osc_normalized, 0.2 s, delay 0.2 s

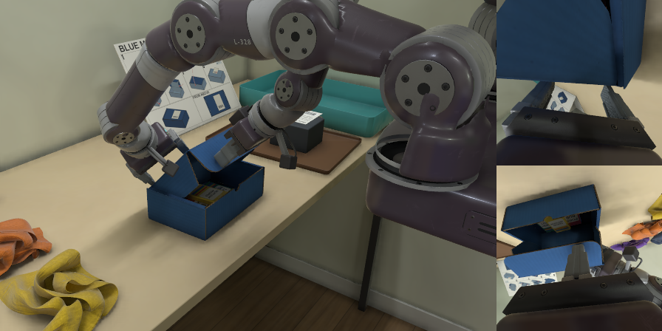R 473 50 165, 67 5 -74, -6 100 1, 0. L 619 59 108, 19 -70 -69, 45 68 -58, 88. Base. Camera -90 764 586, 52 -74 -43, -81 -59 4

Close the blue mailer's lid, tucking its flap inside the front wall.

[0.025, 0.001, -0.087, 0.000, 0.000, 0.000, 1.00, -0.013, -0.002, -0.013, 0.016, -0.059, -0.056, -0.87, 0.000, 0.000, 0.000]
